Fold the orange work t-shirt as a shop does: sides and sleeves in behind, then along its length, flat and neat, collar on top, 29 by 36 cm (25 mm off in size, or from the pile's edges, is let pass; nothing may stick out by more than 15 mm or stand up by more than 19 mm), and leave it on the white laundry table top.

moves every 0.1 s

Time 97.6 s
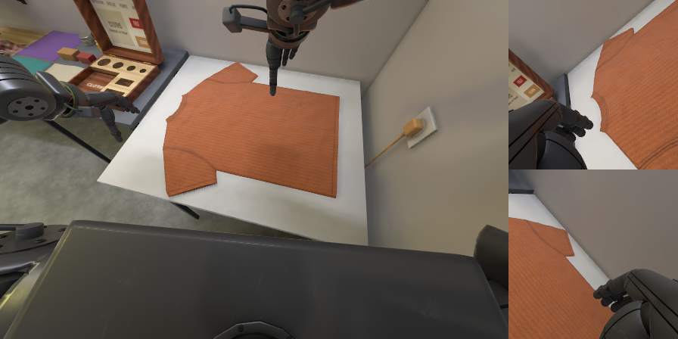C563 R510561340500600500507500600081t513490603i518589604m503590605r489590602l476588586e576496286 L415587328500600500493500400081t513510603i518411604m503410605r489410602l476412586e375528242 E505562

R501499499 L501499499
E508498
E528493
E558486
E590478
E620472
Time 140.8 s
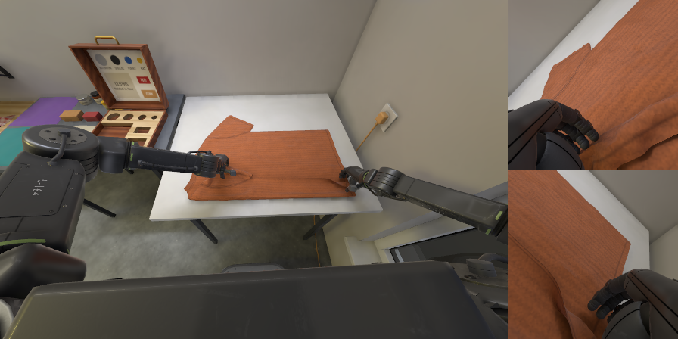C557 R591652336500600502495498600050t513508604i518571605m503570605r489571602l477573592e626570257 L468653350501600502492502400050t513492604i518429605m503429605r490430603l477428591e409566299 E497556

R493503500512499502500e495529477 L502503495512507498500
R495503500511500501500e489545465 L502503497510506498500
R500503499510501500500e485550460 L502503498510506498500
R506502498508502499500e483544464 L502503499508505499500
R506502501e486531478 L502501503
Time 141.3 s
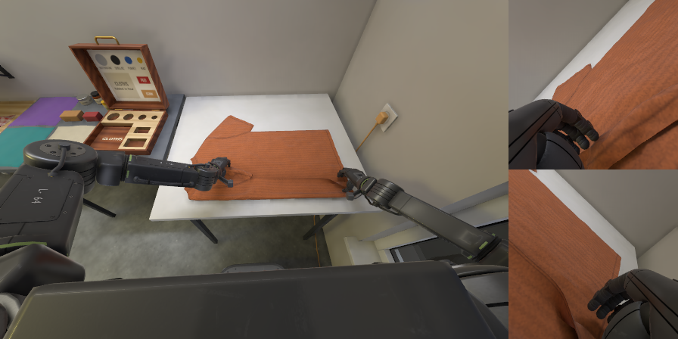C557 R589653337498598518494482598050t513508604i518571605m503570605r489571602l477573592e622585244 L469654349504598518483518403050t513492604i518429605m503429605r490430603l477428591e406571296 E497556

R503500506 L502501507
R500500510 L503500511e508497506
R499499513501500500500 L503500514
R499499514 L503499515
R499498514 L503499515
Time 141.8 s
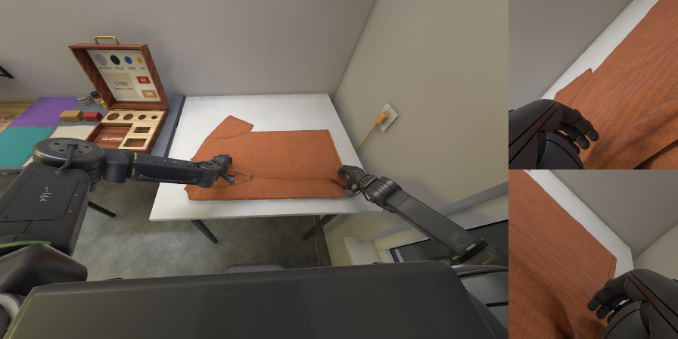C557 R590654341499598520495480598050t513508604i518571605m503570605r489571602l477573592e619590244 L470654354504598519482519404050t513492604i518429605m503429605r490430603l477428591e409571297 E497556

R500498514 L503498515
R499498513 L503499514
R500499512 L502499512
R499499508 L501499509
L501499505
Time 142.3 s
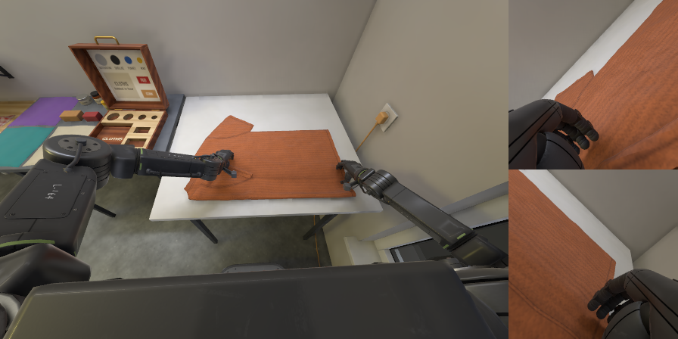C557 R590654347499598520495480598050t513508604i518571605m503570605r489571602l477573592e618592249 L471654360504598519482519404050t513492604i518429605m503429605r490430603l477428591e412571299 E497556

R499499501
hold
hold
hold
R499495500499500500500 L500500502
R499490501498500500500 L500499505
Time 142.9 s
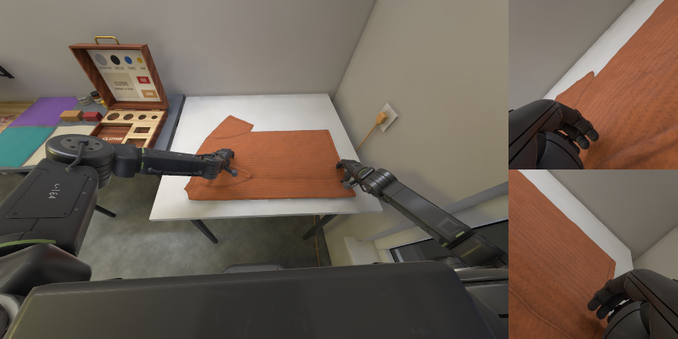C557 R590653348499598520495480598050t513508604i518571605m503570605r489571602l477573592e618592250 L472654361504598519482520404050t513492604i518429605m503429605r490430603l477428591e412571300 E497556

R500486503497500499500 L501499509
R500484504497500499500 L502499511501500500500e509498505
R500484507496500499500 L503499513
R499484508496500500500 L503499514501501500500
R499485511495500500500 L503499516
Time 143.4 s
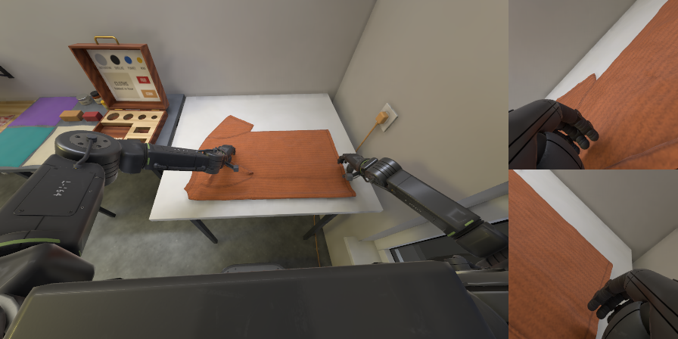C557 R590647351500599514495486599050t513508604i518571605m503570605r489571602l477573592e619588253 L473654367504598520481520404050t513492604i518429605m503429605r490430603l477428591e416571301 E497556

R499485512495500500500 L503499516
R498486515495499500500 L503498516
R498487517495499500500 L503497516
R498488519495500500500 L503497516
R498490520495500500500 L503496516
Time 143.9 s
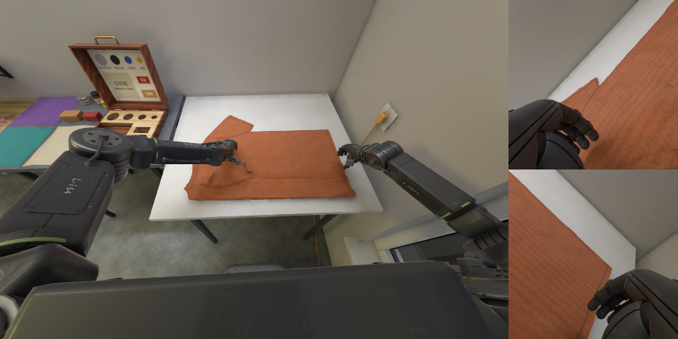C557 R590642357500600507494493600050t513508604i518571605m503570605r489571602l477573592e618587261 L474654373504598520481520404050t513492604i518429605m503429605r490430603l477428591e421571303 E497556

R498492520495500499500 L503495514
R498494519496500499500 L503494512
R498495517497500499500 L503495510e511496504
R498497514498500500500 L502496508e511496504
R499497509498500500500 L501496505
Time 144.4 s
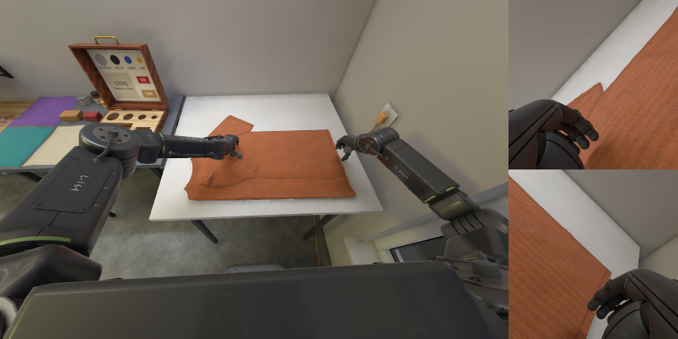C557 R589640365500600500494500600050t513508604i518571605m503570605r489571602l477573592e613589269 L476652379504598520481520404050t513492604i518429605m503429605r490430603l477428591e425570305 E497556

R499498504 L500498502
hold
hold
hold
R498498501t500504500i500497500m500497500r500497500l500498500 L498494500499499500500t500496500i500504500m500503500r500503500l500504500
R498496504t500506500i500492500m500495500r500495500l500493500 L496489501t500494500i500506500m500508500r500505500l500506500
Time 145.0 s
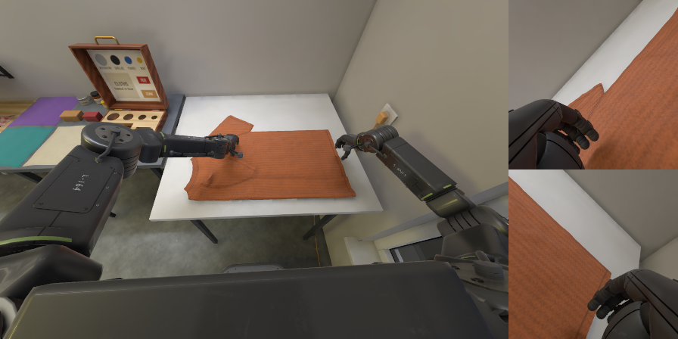C557 R589640366500600500494500600049t513509604i518570605m503570605r489570602l477572592e612590271 L476652380504598520481520404049t513491604i518430605m503430605r490430603l477429591e426569306 E497556

R497494507501499500500i500493500m500495500r500495500l500491500 L494484502498498500500m500505500l500506500
R496493508501498500500t500505500i500495500m500495500r500495500l500497500 L492482503497497500500t500495500i500505500m500505500r500505500l500506500
R496492510t500504500i500496500m500495500r500495500l500497500 L491480504497497500500t500496500i500505500m500504500r500505500
R496491511500498500500t500504500m500496500r500496500 L490479505496496501500t500496500e498485502
R496490512500498500500t500504500i500497500m500499500 L489478507495495501500t500497500i500501500m500501500e499487502
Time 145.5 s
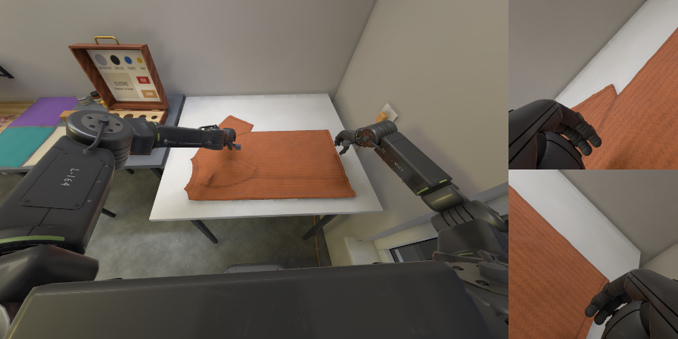C557 R588637370500600500492500600033t513516604i518561605m503562605r489562602l477564592e610590275 L473644382503599516485516402033t513484604i518439605m503438605r490438603l477437591e424562306 E497556

R495490512500498500500t501516497i500491498m500495499 L487478509495493500500t501483497i500508499m500504499e500487502
R495489513501498500500t500503500i500498500m500498500 L486479510495491500500t500499500i500501500m500501500e502488502
R495489513500498500500t500498500i500502500m500499500 L484480511494491500500t501487497i500508499m500505499e501493501
R495490512500497500500 L484481512494491500500t499507502i500496501m500499501e504494502
R495490512m500501500 L483483512494491500500t499506501
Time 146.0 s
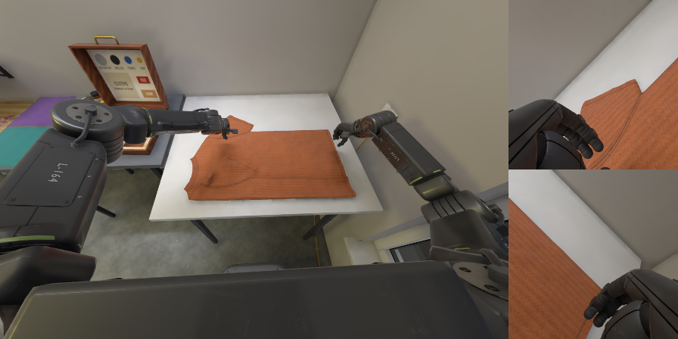C557 R586633376500600500489500599027t513520604i518560605m503560605r489562602l477563592e607589280 L467636386501600508497508400018t514473603i518444605m503442605r490439603l477437591e424558307 E497556

R496491511501498499500 L484485512495492500500
R496492510 L485487511495492501500
R497493508501499500500e496494511 L486489511496493501500
R497494507500499500500e497493510 L488491509497495500500
R498495504500499500500 L491494505498497500500
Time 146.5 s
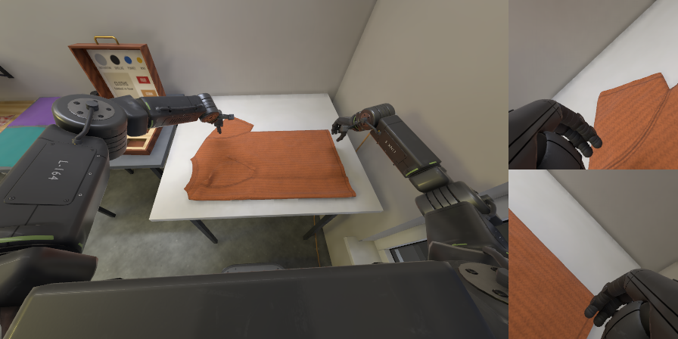C557 R585630381500600500487500599029t513519604i518560605m503560605r489562602l477563592e605587284 L461630391500600501508501400030t512482604i518439606m503440605r490439603l477437591e426556308 E497556

hold
hold
hold
hold
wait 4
L500499498 B503501499
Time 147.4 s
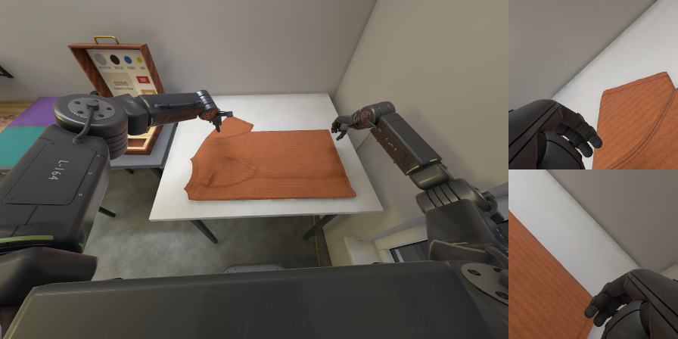C557 R585630381500600500486500599029t513519604i518560605m503560605r489562602l477563592e605586285 L460630392500600500509500400030t512482604i518439606m503440605r490439603l477437591e427556308 E497556

B510502497
B521504493
B532507490
B541509487
B546510485
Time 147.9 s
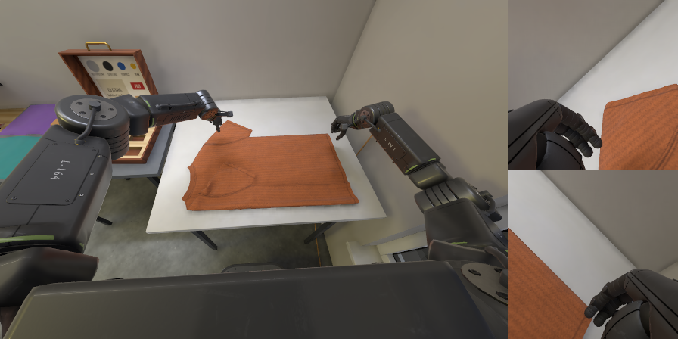C557 R584630382500600500486500599029t513519604i518560605m503560605r489562602l477563592e604587286 L460630393500600500509500400030t512482604i518439606m503440605r490439603l477437591e427557309 E497556

B548510485
B546510485
B542509486
B535507488
B527506492
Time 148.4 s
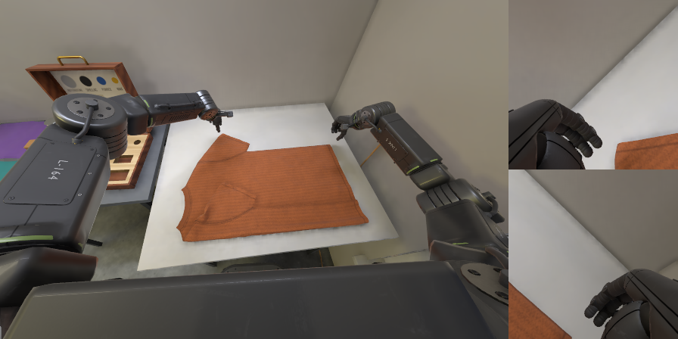C557 R585630381500600500486500599029t513519604i518560605m503560605r489562602l477563592e605586284 L460630391500600499509499400030t512482604i518439606m503440605r490439603l477437591e427556307 E497556

B516504495
hold
hold
hold
hold
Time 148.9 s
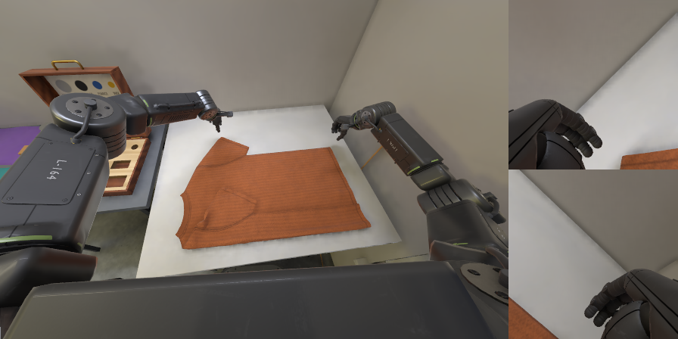C557 R585629381500600501486499599029t513519604i518560605m503560605r489562602l477563592e605586285 L460629392500600500509500400030t512482604i518439606m503440605r490439603l477437591e426556308 E497556

hold
hold
hold
hold
hold
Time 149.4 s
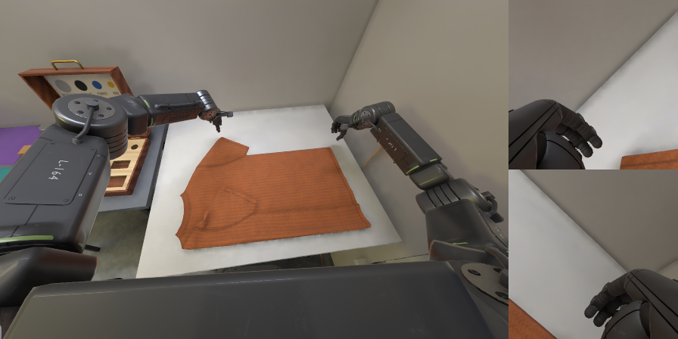C557 R585630381500600500486500599029t513519604i518560605m503560605r489562602l477563592e605586285 L460630392500600500509500400030t512482604i518439606m503440605r490439603l477437591e427556307 E497556

R499503499e498504502 L499503498e502506500
R499511500e498512503 L499511499e503514501
R499520499e498521502 L499521499e502523500
R499527499e497527502 L500528499e503529500
R499530499e497528502 L500530499e503532500
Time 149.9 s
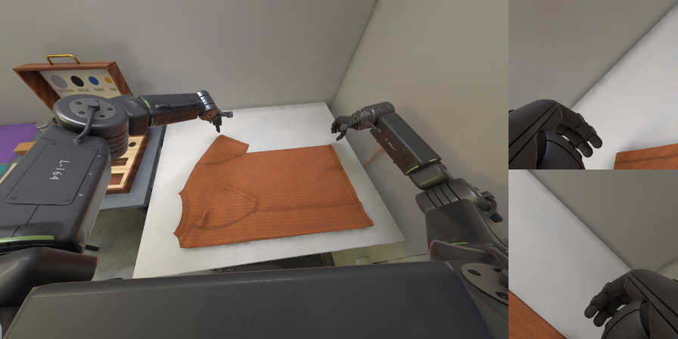C557 R585630381500600500486500599029t513519604i518560605m503560605r489562602l477563592e605587285 L460630392500600500509500400030t512482604i518439606m503440606r490439603l477437591e427556308 E497556

R499528499e497528502 L500529498e503531500
R499522499e499526502 L499523498e501526500
R499513498e499519502 L499513498e500518500
Le500510500
hold
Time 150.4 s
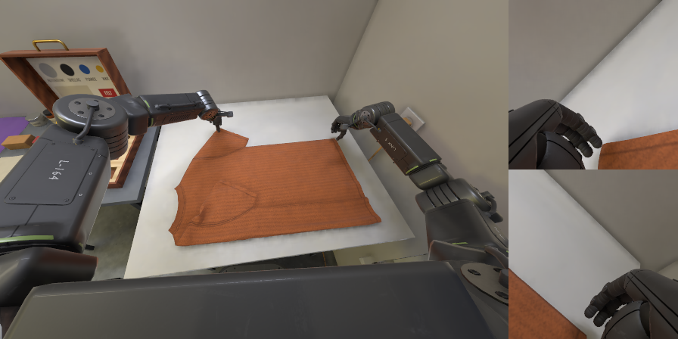C557 R584630381500600500486500599029t513519604i518560605m503560605r489562602l477563592e605586285 L460630392500600500509500400030t512482604i518439606m503440606r490439603l477437591e427556308 E497556

hold
hold
hold
R499503500 L499504500
R499508500 L500509502
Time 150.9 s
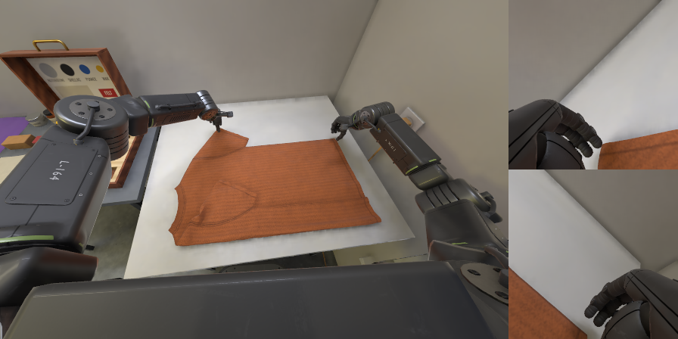C557 R585630382500600500486500599029t513519604i518560605m503560605r489562602l477563592e605587285 L460630392500600500509500400030t512482604i518439606m503440606r490439603l477437591e427556308 E497556

R499513500 L500514504500499500500
R499516500 L501517505
R499517501 L501518505501498500500
R499517501e495501505 L502518505
R499515500e497499505 L501516504
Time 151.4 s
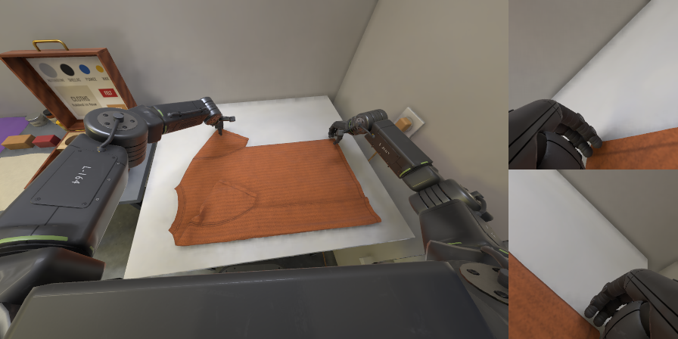C557 R584638382500600500486500599029t513519604i518560605m503560605r489562602l477563592e603589286 L461638395500600500511500401030t512482604i518439606m503440606r490439603l477437591e432563308 E497556

R499512500500499500500e498498505 L501513503500499500500
R499508499 L499508501
hold
hold
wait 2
R500500499 L500500498
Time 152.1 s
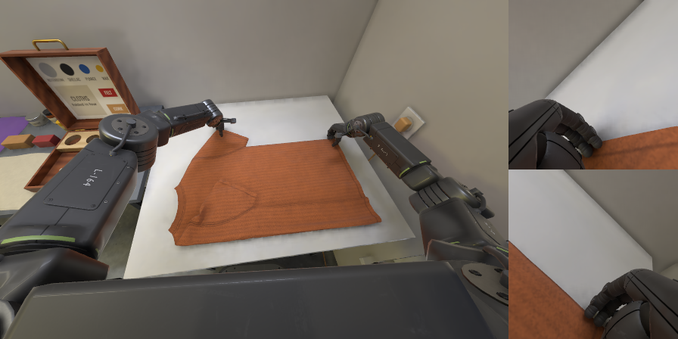C557 R584640382500600500485500599029t513519604i518560605m503560605r489562602l477563592e603588286 L461641396500600500511500401030t512482604i518439606m503440606r490439603l477437591e436567308 E497556

R499501499 L500502498
R499502499
R499502499 L499502498
R499502499 L499502498
R499502499 L499503498
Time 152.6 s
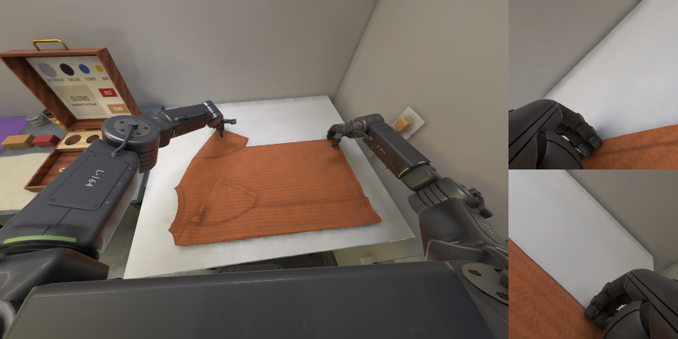C557 R584642382500600500485500599029t513519604i518560605m503560605r489562602l477563592e602588286 L461642396500600500511500401030t512482604i518439606m503440605r490439603l477437591e437567308 E497556

R499502499
R499502499
hold
Rt500499500
Rt500499501
hold
Rm500501500
Rt500498500 Lm501499500
R499502498t500505500i500496500m500495500r500495500l500496500 Lt500495500i500505500m500505500r500506500l500506500
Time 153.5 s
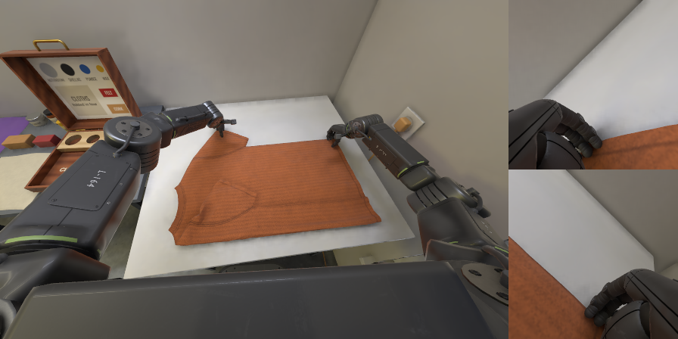C557 R584642383500600500485500599029t513519605i518561605m503561605r489562602l477563592e602588287 L461642397500600500512500401030t512482604i518439605m503440605r490439603l477437591e437568309 E497556

R499502497m500495500 L500502496
R500501495i500496500r500495500l500496500 L500502494i500506500m500505500r500506499
R500502495t500506500i500496500m500495500r500495500l500495500 L500503493t500496500i500506500m500505500r500506499l500505500
R500502495t500505500i500496500m500495500r500495500l500495500 L500502494t500496500i500506500m500505500r500506500l500505500
R500502495t500505500i500495500m500495500r500495500l500494500 L499502494t500496500i500506500m500505500l500505500
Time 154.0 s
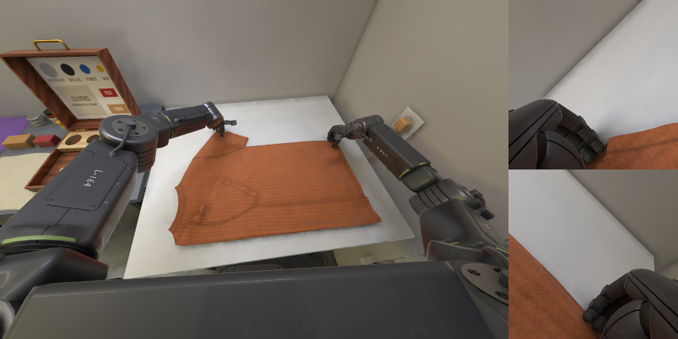C557 R584642382500600500485500599017t512524605i518555605m503553605r489554602l476556592e603588286 L461642395500600500511500401017t512476604i518446606m503447605r490448602l477446592e436567309 E497556

R500502495t500506500i500495500m500495500r500495500l500494500 L499502494t500496500i500506500m500505500r500505500l500505500
R500501495t500505500i500495500m500495500r500495500l500494500 L499503493t500496500i500506500m500505500r500505500l500505500
R500502495t500506500i500495500m500495500r500495500l501493500 L500503493t500496500i500507500m500505500r500505500l500505500
R500502495t500506500i500495500m500495500r500495500l501493500 L500502493t500495500i500507500m500506500r500505500l500505500
R500502495t500506500i500495500m500495500r500495500l500493499 L500503494t500495500i500507499m500506500r500505500l500505500
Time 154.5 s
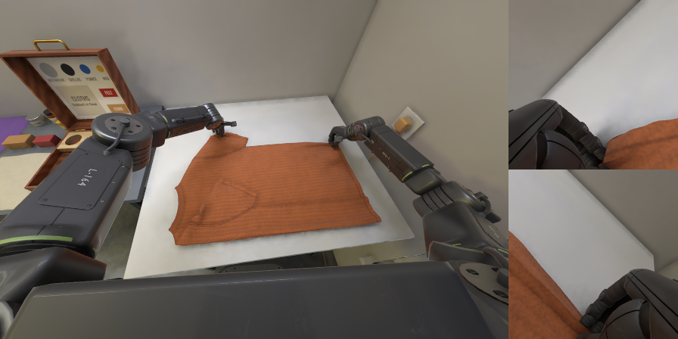C557 R585642380500600500485500599003t512531605i518548606m503546605r489546602l477547592e605588285 L461642394500600500512500401004t512470604i518454606m503454606r490455602l476453592e433566309 E497556

Rt500507500i500494500m500495500r500495500l500494499 Lt500495500i500508498m500506500r500506500l501505500
Rt501508499i500493499m500494499r500494500l500495500 L499502497t500495500m500506500r500505500l501505500
R500502498i500492498m500493499r500495500 Lt500494500
Rt501514496i499491497m500494498 Li499503499m500501499
Rt503531487i498483493m501490495 Lt502481492i498512495m501506497l500501500
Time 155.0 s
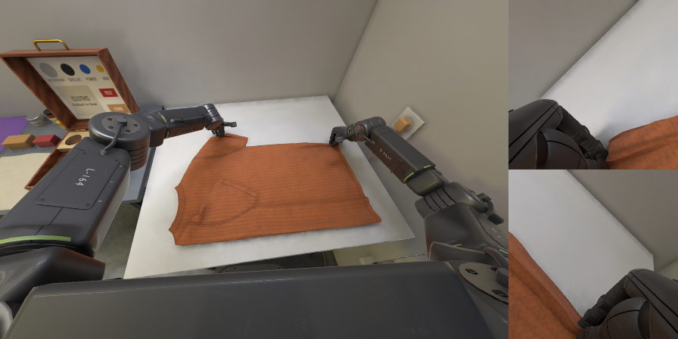C557 R585642379500600500485500599000t512532606i518545606m503543607r489539602l477540592e605588284 L461642393500600500512500401000t512467606i519457606m503461606r490461602l477459592e433565308 E497556

Rt506545474i497476487m502487492 Lt505467482i496520490m501510495
Rt507547470i497473485m502486491 Lt507458471i494526485m501512492
Lt507461473i493523487m501511493
Li494524486
R500501499 L500500499
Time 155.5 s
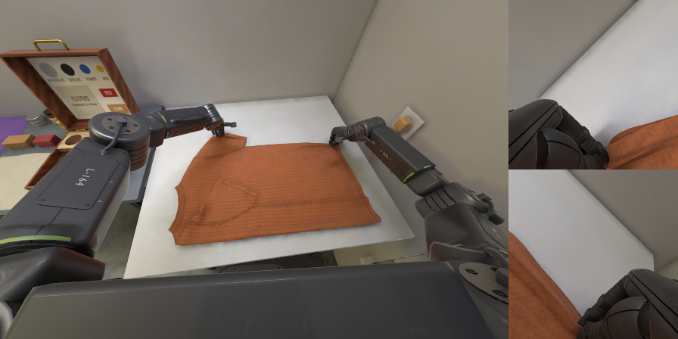C557 R585642379500600500485500599000t513535606i518545606m503542606r489538602l477539592e605588284 L461642393500600500512500401000t511461603i519459605m504464605r490462602l477460592e432565308 E497556

R501499499 L500494498t508466475
R501496499500501500500 L500487497499501500500
R501494498 L500480496498502500500
R500491497501501500500 L500475494497503500500t507471478
R500489497 L500471492497503499500t506478483
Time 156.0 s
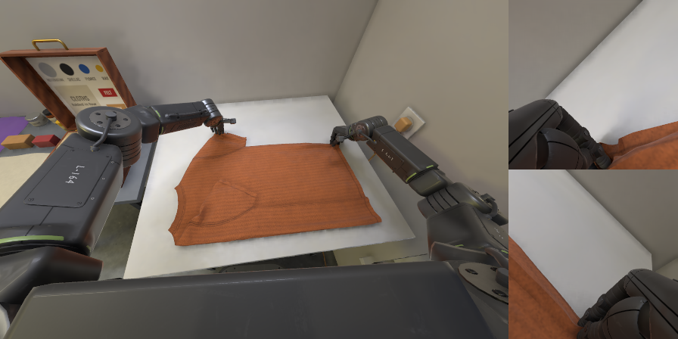C557 R585640378500600500486500599000t513535606i518546607m503542606r489538602l477539592e606587282 L461636391500600498510498400000t512448597i518464603m504467603r490462602l477460592e429561308 E497556

R500488497502500500500 L500469490496503499500t506480485m501506496
R500488496 L500468488496503499500
R499488495502500500500 L501467485496503500500e487477498
R500488494 L502466482497503500500e486474496
R500488493502500500500 L502466479497504500500t501515507i500494502m499492503r500496500l500496500
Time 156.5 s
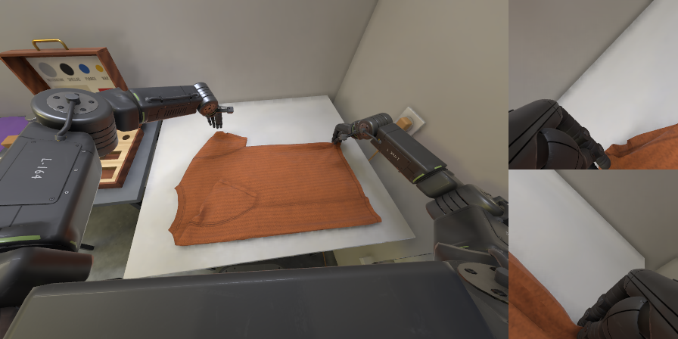C557 R585636377500600502486498599000t513535606i518546607m503542606r489538602l477539592e609586281 L462624387500600493506493400000t511448597i518464603m504467602r490462602l477460592e423551307 E497556

R500488492 L502467476498504500500t501516508m499491503
R500489490502500500500 L502468473499504500500t500515508i501495501
R500490490 L503470471500504500500t501503503i500504497m499494502r500499500
R500490489502500500500 L504472469501504500500t500508504i501501498m499493503
R501491489 L504475467502504500500t499515505i501497499m499492503e480481487
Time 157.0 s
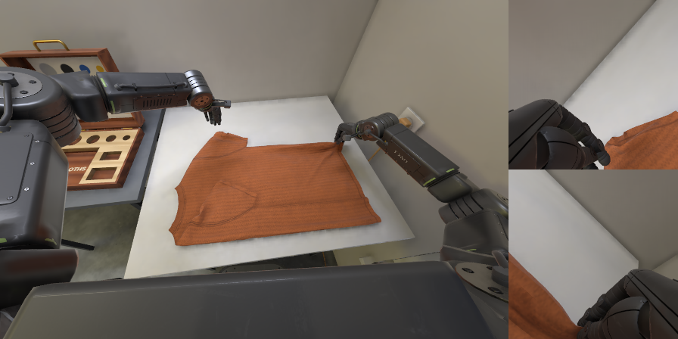C557 R586632374500600505486495599000t513535606i518546607m503542606r489538602l477539592e612584277 L464610375500600492499492400000t512450601i519461603m504464602r490458602l477456592e414542302 E497556

R501492488502500501500 L504478465502504499500e481480486
R501493488 L503481464503503499500t499514505e481485486
R500494488 L503484464504503500500t498512505i501498501m499494503e483488487
R501495489501500500500 L504487465504503500500t498512504i501499501m499495503e483492487
R500496489502499500500 L504490466505503499500e485493488
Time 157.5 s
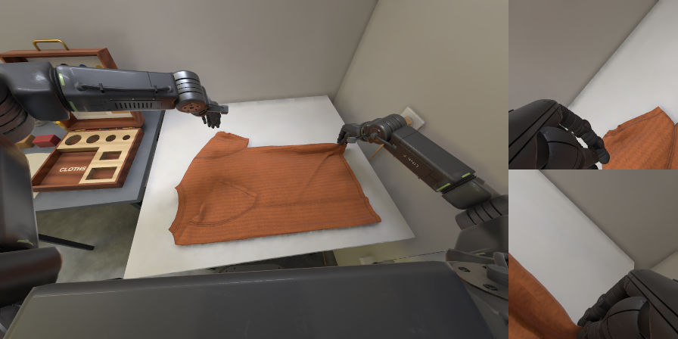C557 R586629369499600507486493599000t513535606i518546607m503542606r489538602l477539592e616581273 L466602361499600498494498400000t512451601i520460602m503463602r490458602l477456592e405535296 E497556

R501497490 L504494468504503499500t497512504i501498501
R501497490 L503495471504503499500t497509503i501499500m499495502
R501498491501500500500 L502498474504503500500i501499500
R500498493 L502498478i501499501
L501499485502501500500
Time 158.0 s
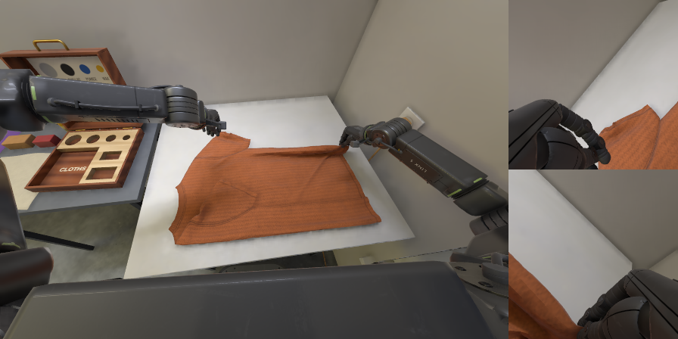C557 R587628366499600509486491599000t513535606i518546607m503542606r489538602l477539592e619579269 L468600349500600505490505401000t512451601i520461602m503463601r490458602l477456592e400534292 E497556

R500499497 Li501499501
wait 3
R499499499
Lm500496502
L499500500m499495502
L499502506t496515504i501495501m499490503r499494501l499495501
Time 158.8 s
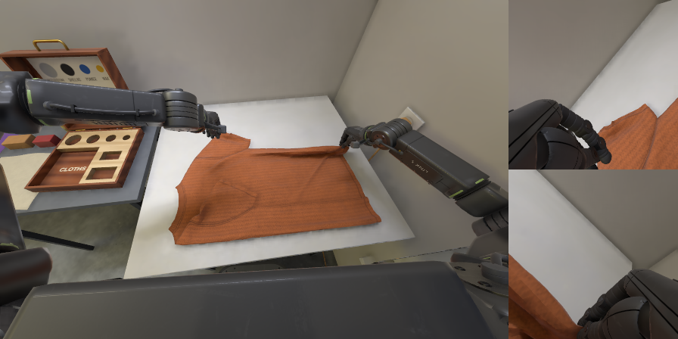C557 R587628365499600509486491599000t513535606i518546607m503542606r489538602l477539592e619579269 L468600348500600505490505401000t513452601i521461603m503463601r490458602l477456592e399534291 E497556

L498504513500499500500t496525505i502484503m499482503r500488501l499485501
L497507520499497500500t496533505i502475502m499475503r500479500l499481500
L496509524i501480501m500478502l501483499
L496511527499496499500t499517500i499487499m501486500r500491499e513505511
L496513529499496499500t501508499m501494500r500495499l501494499
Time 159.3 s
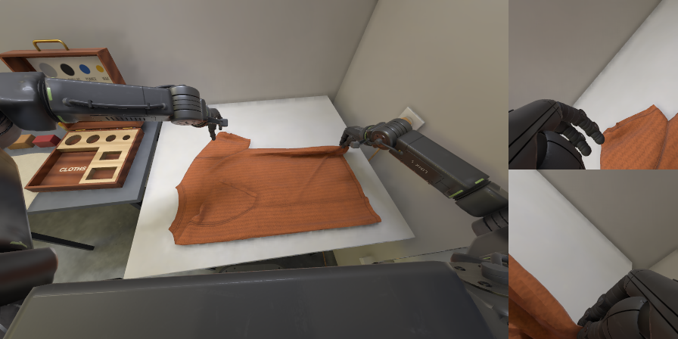C557 R587628365499600509486491599000t513535606i518546607m503542606r489538602l477539592e619579269 L467603356500600504493504400035t509484606i523437604m503436604r489437603l476435592e402536294 E497556

L495516531499496500500i498497500
L495518532499496500500t502501500i498499501m500500501r500497500
L495520532499495500500t502500500i497500501m500500501
L496521531499495500500
L496523530499495500500t501500499
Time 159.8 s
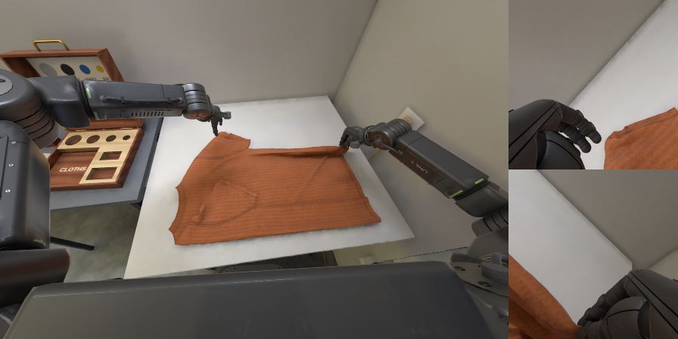C557 R587628365499600509486491599000t513535606i518546607m503542606r489538602l477539592e619579269 L465611370500600501500501400041t511487605i519434605m503434605r489434602l477432591e410541300 E497556

L496524529499496500500
L496526527500496500500e522520512
L497527525501496500500t501500500i499500500e523519511
L497528523501497500500
L497528520501497500500
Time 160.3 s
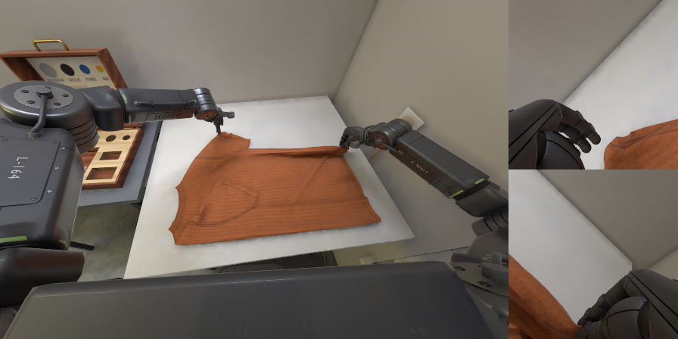C557 R587628365499600509486491599000t513535606i518546607m503542606r489538602l477539592e619579269 L464622382500600500505500400040t512487605i518434605m503434605r489434602l477432591e419550305 E497556

L497527518
L498526516501497500500
L498523513
L499519510501498500500
L499512505
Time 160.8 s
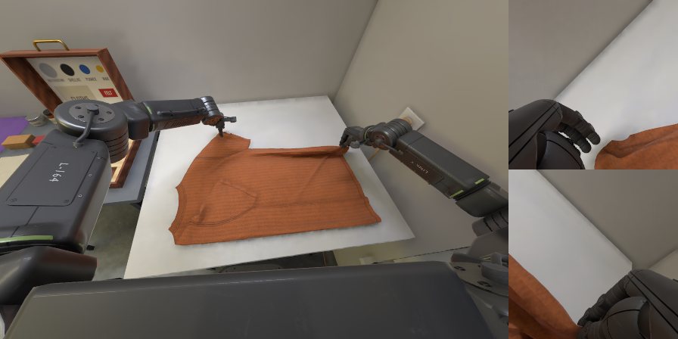C557 R587628365499600509486491599000t513535606i518546607m503542606r489538602l477539592e619579269 L463633389500600500509500400040t512487605i518434605m503434605r489434602l477432591e426559307 E497556

hold
hold
hold
L499503499
L499506499
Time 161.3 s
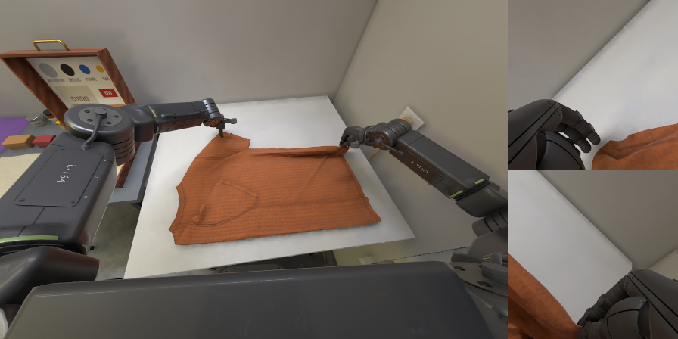C557 R587628365499600509486491599000t513535606i518546607m503542606r489538602l477539592e619579269 L463635390500600500509500400040t512487605i518434605m503434605r489434602l477432591e427560308 E497556

L499510498
L499511498500499500500
L499512497
L499510498
hold
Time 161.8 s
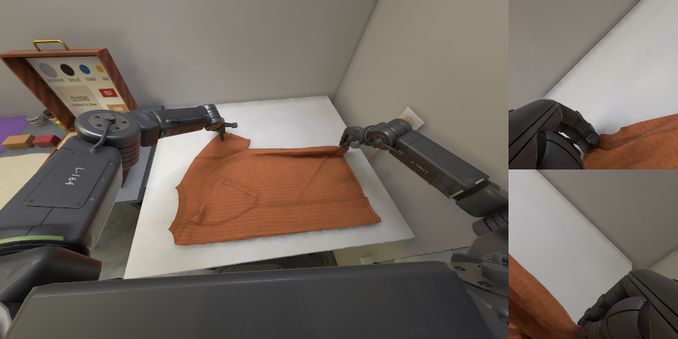C557 R587628365499600509486491599000t513535606i518546607m503542606r489538602l477539592e619579269 L463640390500600500510500401040t512487605i518434605m503434605r489434602l477432591e429564308 E497556

hold
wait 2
L499500499
L499501499
L499502499
L499502498
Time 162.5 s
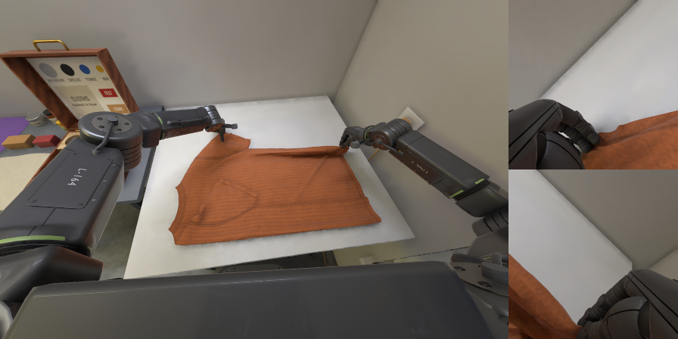C557 R587628365499600509486491599000t513535606i518546607m503542606r489538602l477539592e619579269 L463641390500600500510500400040t512487605i518434605m503434605r489434602l477432591e429565307 E497556

L499502498
L500503498
L500503499
L500503499
hold
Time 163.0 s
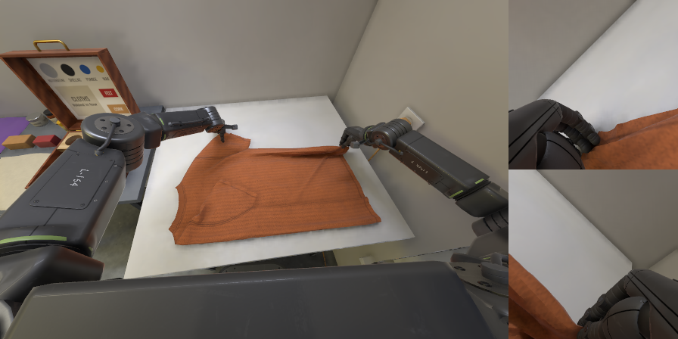C557 R587628365499600509486491599000t513535606i518546607m503542606r489538602l477539592e619579269 L463642390500600501510501401040t512487605i518434605m503435605r489434602l477432591e430565308 E497556

L499503498
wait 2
Lt501497500i500503501m500502501r500503500l500504500
Lt501495500i500505500m500505500r500505500l500506500
Lr500505500l500506500
L499503498499500500500t500495500i500506500m500505500r500505500l500506500
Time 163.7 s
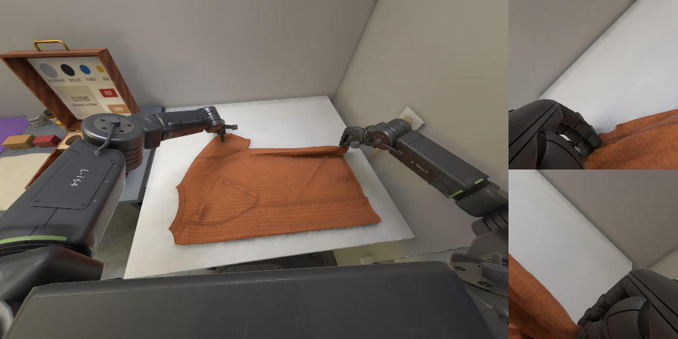C557 R587628366499600509486491599000t513535606i518546607m503542606r489538602l477539592e619579269 L463642390500600501510501400034t512485605i518438605m503439605r489439602l477438591e430565308 E497556

L499502498t500495500i500505500m500505500r500505500l500506500
Lt500495500i500505500m500505500r500505500l500505500
Lt500495500i500506500m500505500r500505500l500505500
Lt500494500i500505500m500505500r500505500l500505500
Lt500494500i500505500m500505500r500505500l500505500
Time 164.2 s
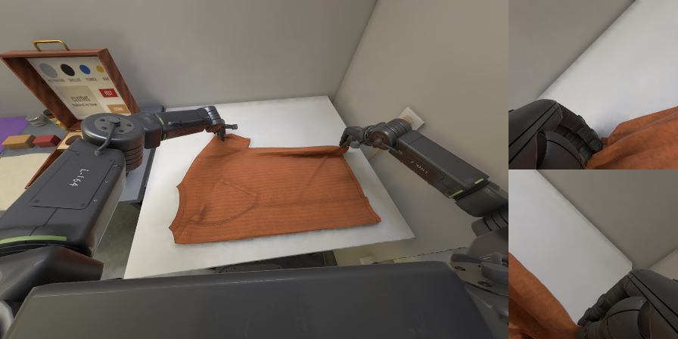C557 R587628366499600509486491599000t513535606i518546607m503542606r489538602l477539592e619579269 L463642390500600500510500400022t512479605i518445606m503446605r489446602l476446591e430565308 E497556

Lt500494500i500506500m500505500r500506500l500505500
Lt500493500i500506500m500505500r500506500l500505500
Lt500493499i500506500m500505500r500506500l501505500
Lt500492499i500506500m500505500r500506500l501505500
Lt500492499i500506500m500505500r500506500l500505500
